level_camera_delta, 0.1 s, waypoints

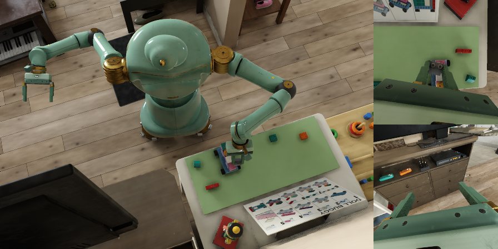R -722 1480 682, -2 36 -93, -99 -10 -1, 110. L 216 1493 380, 4 92 -38, -100 1 -8, 31. Base. Camera 1635, -1 94 35, 100 1 0

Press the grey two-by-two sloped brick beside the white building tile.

R500499499500500500500 L488500492500482500469 B500499500
